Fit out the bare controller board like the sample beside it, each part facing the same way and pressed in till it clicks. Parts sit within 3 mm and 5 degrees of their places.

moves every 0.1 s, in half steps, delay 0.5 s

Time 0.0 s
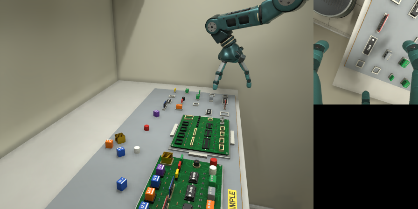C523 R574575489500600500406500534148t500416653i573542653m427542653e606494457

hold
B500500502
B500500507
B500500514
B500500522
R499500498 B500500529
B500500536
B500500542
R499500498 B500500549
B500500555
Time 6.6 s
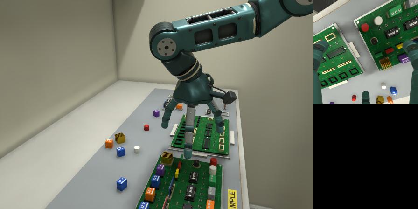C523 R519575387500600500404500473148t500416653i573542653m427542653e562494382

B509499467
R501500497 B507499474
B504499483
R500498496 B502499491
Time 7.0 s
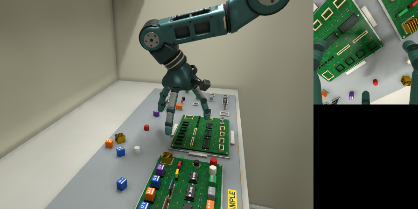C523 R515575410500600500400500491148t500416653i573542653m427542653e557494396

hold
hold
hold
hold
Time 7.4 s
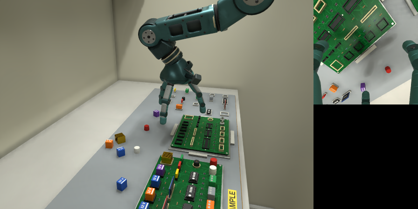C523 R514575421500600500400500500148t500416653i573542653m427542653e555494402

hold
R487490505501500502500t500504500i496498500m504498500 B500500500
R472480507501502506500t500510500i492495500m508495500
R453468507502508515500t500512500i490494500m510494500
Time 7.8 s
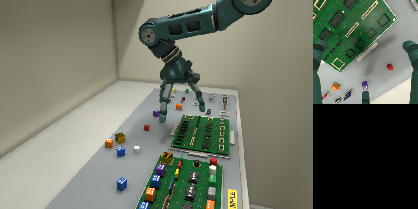C523 R514575421500600500400500500148t500416653i573542653m427542653e555494402

R442466500502518520500t500510500i491495500m509495500
R436466482502530520500t500507500i491495500m509495500
R435466462501538518500t500505500i491495500m509495500
R446470444498548513500t500505500i491495500m509495500
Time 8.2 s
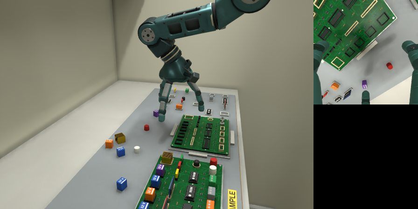C523 R511573422498600500400498501143t500420653i569540653m431540653e553491403

R457472432492554507500t500506500i491495500m509495500
R470474427491556501500t500507500i490494500m510494500
R480476428491556496500t500508500i490494500m510494500
R490480429489556493500t500508500i490494500m510494500
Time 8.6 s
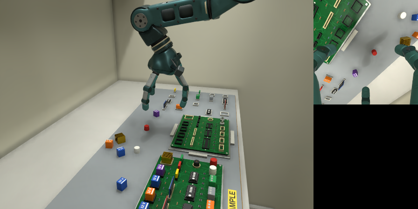C523 R499566419486599504403485519117t500432653i557533653m443533653e550487402

R496484430488558491500t500508500i490494500m510494500
R500486433489558490500t500508500i490494500m510494500
R502486433492558491500t500508500i489494500m511494500
R505490434492558491500t500510500i489494500m511494500
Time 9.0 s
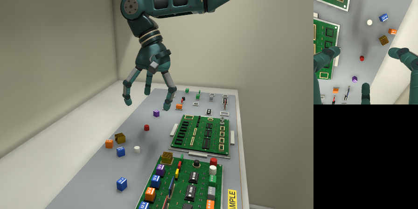C523 R492561405486599505418485555095t500440653i546527653m454527653e548484398

R505492434493558492500t500512500i489494500m511494500
R498492434496558493500t500512500i489494500m511494500
R492492435497558495500t500513500i495497500m505497500
R484492435498558497500t500513499i495497499m505497499
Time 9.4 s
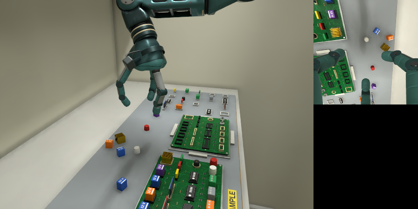C523 R491557391494600502446495584070t500450653i535520653m465520653e550489393

R480496435499560498500i498499499m502499499
R474496436499560498500t500509496i485491493m515491493
R469496437498558501500t500501500i499499500m501499500
R467496441498554501500t500503500i496498499m504498499
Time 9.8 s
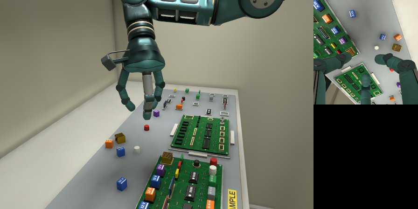C523 R491555377499600501484499599043t500464653i523513653m477513653e554496388

R470498446500548500500t500516494i484491490m516491490
R475498459501538502500t500499501i504502502m496502502
R483500471501528502500t500498502
R492500486
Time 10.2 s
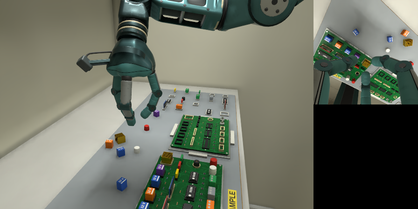C523 R486554364501600500526500597022t500475650i514508649m486508649e556499381

hold
R500500500
hold
hold
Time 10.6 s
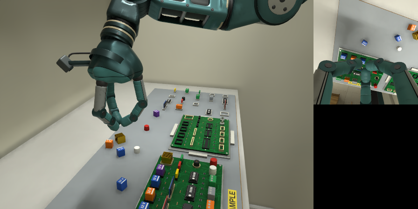C523 R480554355501600500552500586020t500478651i514508650m486508650e555498376

hold
R500508500e503512501
R501524502e503526501
R501540502e503540501
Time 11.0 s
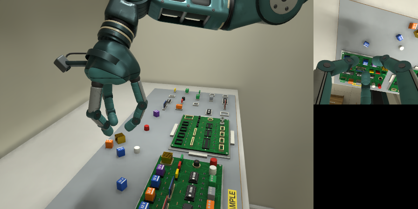C523 R480554354500600500553500585030t500476653i520511653m480511653e555498375

R500550500e503546501
R500560500e502548499
R499554498e502546499
R500546500e500546500
R500542500e500546500
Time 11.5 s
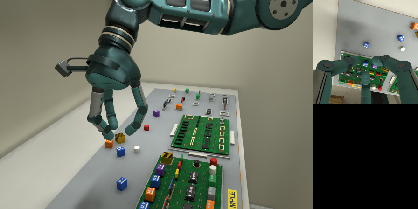C523 R480559354500600500553500585030t500476653i520511653m480511653e555502375

R500546500e503548501
R500546500e502548499
R500538500e502548499
R500524500e500538500
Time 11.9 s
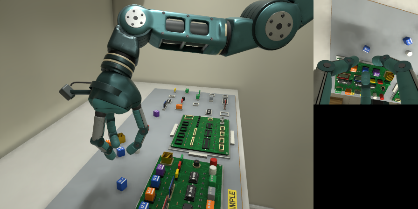C523 R480570354500600500553500585030t500476653i520511653m480511653e555512375

Re500516500
hold
R500498500
hold
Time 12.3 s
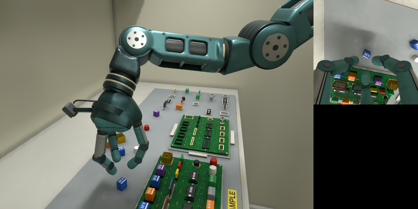C523 R480579354500600500553500585030t500476653i520511653m480511653e555521375

hold
R498516501
R499532503
R499540503
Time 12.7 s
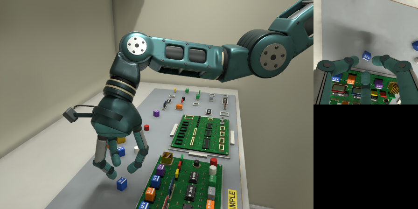C523 R480580354500600500553500585030t500476653i520511653m480511653e555523375

R500538500
R500530500
R500520500
R498510501499500503500
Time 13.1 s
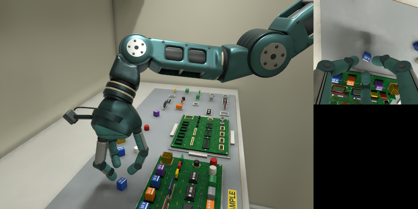C523 R480583354501600500553500585030t500476653i520511653m480511653e555523375

hold
R500500500
hold
Rt500503500i497498500m503498500
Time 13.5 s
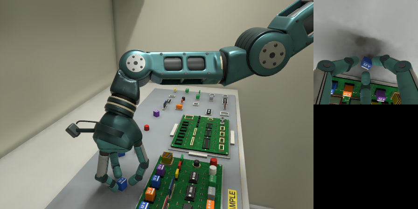C523 R480589355501600500553500585030t500476653i520511653m480511653e554522375

Rt500505500i495497500m505497500
Rt500505500
Rt500505500i495497500m505497500
Rt500505500i495497500m505497500
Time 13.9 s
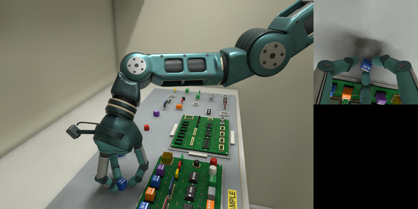C523 R480589355499600500553501585030t500476653i520511653m480511653e554523375

Rt500505500i499499500m501499500
Rt500505500
Rt500503499i494496497m506496497
Rt500508495i485492492m515492492
Rt500513492i478488487m522488487
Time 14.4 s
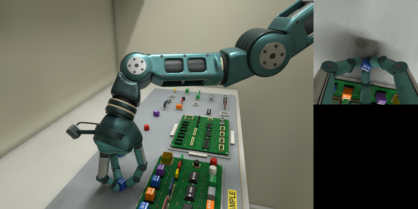C523 R480589355500600500553501585018t500482653i515509653m485509653e554523375

Rt500515492i477487486m523487486
hold
Rt500513493i478488486m522488486
Ri478488486m522488486
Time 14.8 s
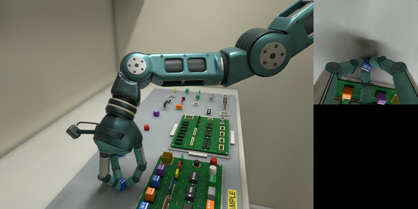C523 R480589354500600500553501585015t500486653i514508653m486508653e554523375

Ri478488486m522488486
R500496500
R500482500
R501466502
R511448514500498500500
R527440533500494500500
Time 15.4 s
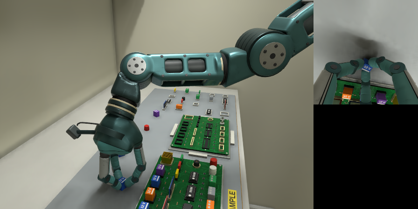C523 R480590355500600500553501585012t500488651i513508653m487508653e554523375

R545452557500490500500i477488486m522489486
R561470575501486497500i477489486m523489486
R570484586501484497500i477489486m523489486
R570490586499484498500i477489486m523489486
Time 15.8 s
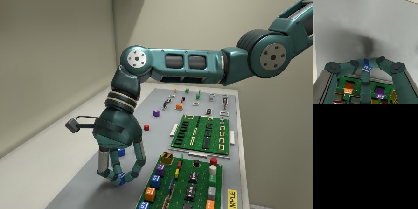C523 R480583355499600500553501585012t500488651i513508653m487508653e556525376

R570498586500484500500i477489486m523489486
R570502586502482499500i477489486m523489486
R571506588501482497500i477489486m523489486
R569512585499484498500i477489486m523489486
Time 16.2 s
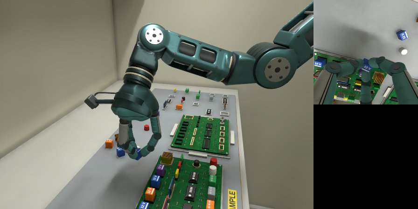C523 R492576369499600500545501589012t500488651i513508653m487508653e564533383

R558526570499488498500i477489486m523489486
R542538552502490499500i477489486m523489486
R524542528502494499500i477489486m523489486
R508536509i477489486m523489486
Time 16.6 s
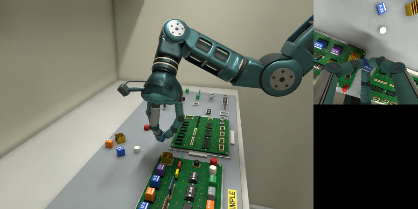C523 R506575386499600500534501594012t500488651i513508653m487508653e574540391

R498520501i477489486m523490486
Ri477490486m523490486
Ri477490486m523490486
R500500500i477490486m523490486
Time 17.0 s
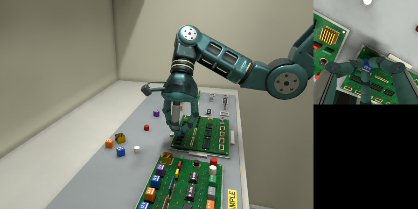C523 R516582398499600499527501596012t500488651i513508653m487508653e581544395

Ri476490486m523490486
R498500497500502500500i476490486m524490486
Ri476490486m524490486
R498500497500502500500t500512494i476490486m524490486
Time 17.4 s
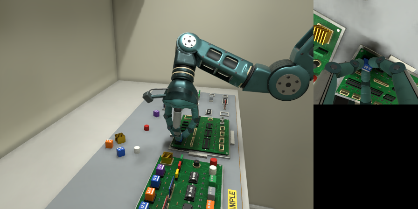C523 R515585398499600500527501596012t500488651i513508653m487508653e581544395

R499502498i476490486m524490486
R500504500i476490486m524490486
R500506500i476490486m524490486
R500506500i476490486m524491486
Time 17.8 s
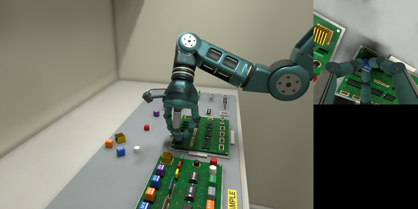C523 R515585397499600500528501596012t500488651i513508653m487508653e581544394

R500504500i476490486m524491486
R500504500i476491486m524491486
Ri476491486m524491486
Ri476491486m524491486
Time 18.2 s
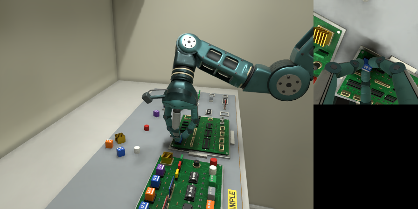C523 R515585397499600500529501596012t500487651i513508653m487508653e581544394

Ri476491486m524491486
Ri476491486m524491486
R500500500i476491486m524491486
R500496500i476491486m524491486
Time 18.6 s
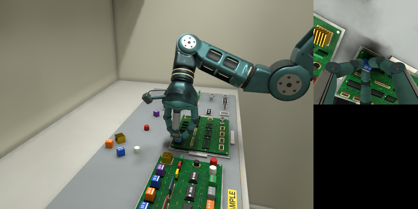C523 R515585397499600500529501596012t500488651i513507653m487508653e581544394

Ri476491485m524491485
R501498502500502500500i475491485m524491485
Ri475491485m525491485
R502500503i476491486m524491486
R500502500i476491486m524492486
R499502498i476491486m524492486
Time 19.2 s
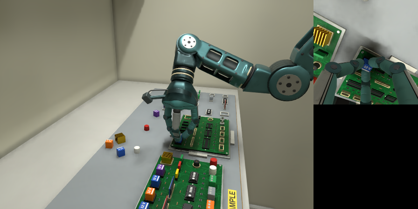C523 R515585397499600500529501596012t500487651i513508653m487508653e581544394

R501502497i476491486m524491486
Ri476491486m524491486
Rt500511494i476491486m524492486
Ri476492486m525491486
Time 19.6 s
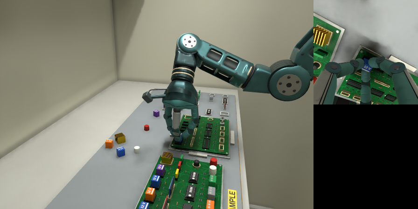C523 R515585398499600500530501596012t500487651i513508653m487507653e581544394

R500502500i476492486m525491485
R500504500i476492485m525492485
R500504500i476492486m525491485
Ri476492486m525492486
Ri476492486m524492486
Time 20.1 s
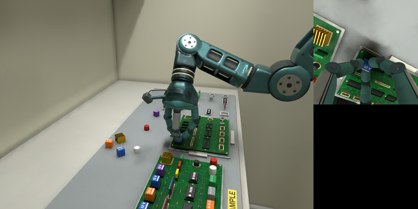C523 R515585397499600500529501596012t500487651i513508653m487507653e581544394

Ri476492486m524492486
Ri476492486m524492486
R500500500i476492486m525492486
R500496500i476492486m525492486
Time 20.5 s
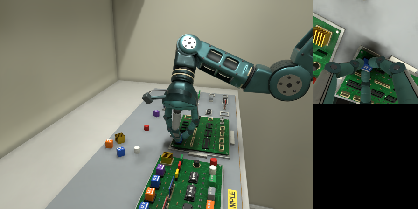C523 R515586398499600500529501596012t500488651i513508653m487507653e581544394

R502496499i475492486m525492486
R502496499i475492486m525492486
R501498502i475492486m525492486
R499500503i475492486m525492486
R498502501t500510495i475492486m525492486
R498502497i475492486m525492486
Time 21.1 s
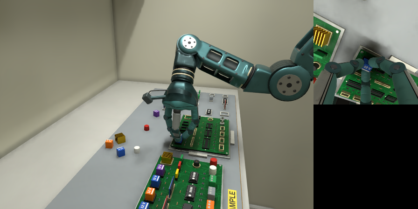C523 R515585398499600500529501596012t500487651i513507653m487507653e581544394

R502500496i475492486m525492486
R504500500i475492486m525492486
Ri475492485m525492485
R501502502i475492486m525492485
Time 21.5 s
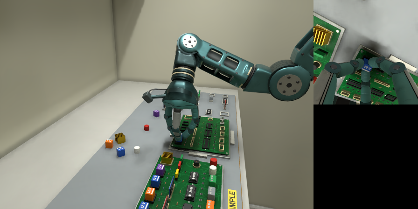C523 R515585398499600500529501596012t500487651i513507653m487507653e581544394

R500504500i475492486m525492485
R500506500i475492485m525492485
Ri475492486m525493486
Ri475492485m525493486
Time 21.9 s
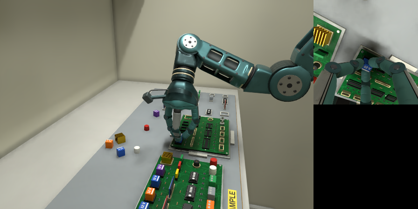C523 R515585397499600500529501596012t500487651i513508653m487507653e582544394

Ri475492485m525493486
Ri475492485m525493486
Ri475492485m525493486
R503500501i475492485m525493486
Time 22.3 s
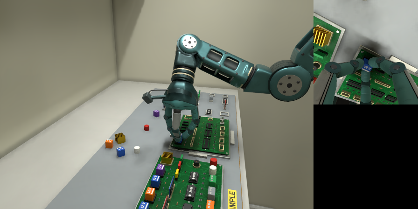C523 R515585397499600500529501596012t500487651i513508653m487507652e581544394

R503496501i475492485m525493486
Ri475492485m525493486
R500498500500498500500i475492485m525493486
R499500503i475492485m525493485
Ri475493485m525493485
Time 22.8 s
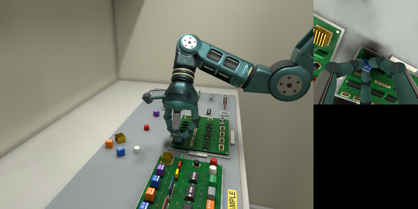C523 R515585397499600500529501596012t500487651i513507652m487507652e582544394

R497500499i475493485m525493485
R498500497i475493485m525493485
R501502497i475493485m525493485
R504502500i475493486m525493486
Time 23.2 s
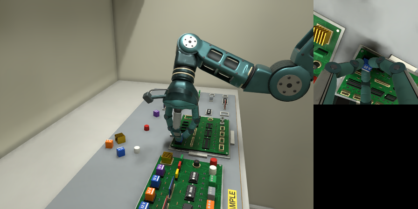C523 R516585398499600500529501596012t500487651i513507652m487507652e581544394

Ri475493486m525493486
R501502502t500509496i475493486m525493486
R500504500i475493486m525493486
R500506500i475493485m525493485
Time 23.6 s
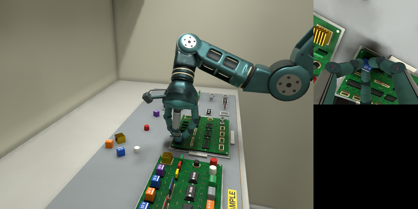C523 R515585397499600500529501596012t500487651i513507652m487507652e581544394

Rt500510495i475493485m525493486
Ri475493485m525493486
Ri475493485m525493486
Ri475493486m525493486
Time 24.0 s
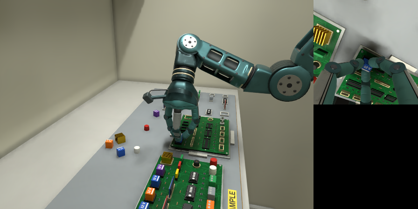C523 R515585398499600500529501596012t500487652i513507652m487507652e582544394

Ri475493486m525494486
Ri475493486m525494486
Ri475493486m525494486
R500506500i475493485m525494486
Ri475493485m525494486
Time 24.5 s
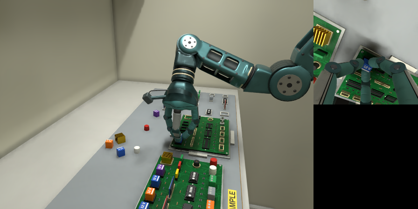C523 R515585397499600500529501596012t500487652i513508652m487507652e581544394

R500508500t500509495i475493486m525494486
Ri475493486m525494486
Ri475493486m525494486
Ri475493486m525494486
Ri475493486m525494486
Ri475493486m525494486
R502504499t500511495i472491483m528492483
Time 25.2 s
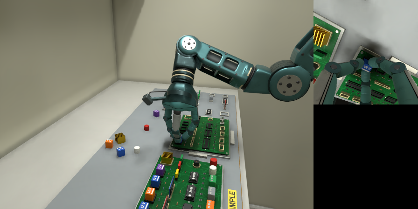C523 R515586397499600500529501596012t500487651i513507652m487507652e582544394

R502508499t500512494i470490481m530491481
R502516499i471491482m529491482
R503522501i471491482m528492483
R504526500i471491482m528492483
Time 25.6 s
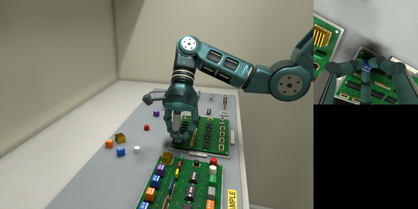C523 R515586397499600500529500596012t500487651i513507652m487507652e582544394

R504532500t500516491i475486484m524486484
R505536501
hold
hold
R504526500
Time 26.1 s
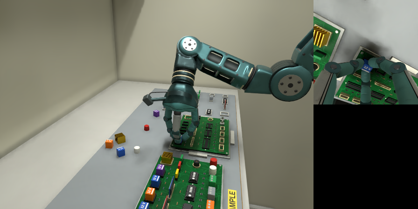C523 R515587398498600500528501596011t500488651i513507652m487507652e582544394

R503516501
R502508499
R500500500
R500498500
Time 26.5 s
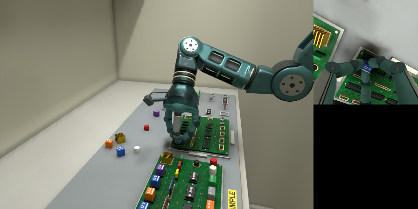C523 R515587397497600500528501596011t500488651i513507652m487507651e582544394

hold
hold
Rt500508496i487492493m513492493
Rt500501500i499500500m501500500
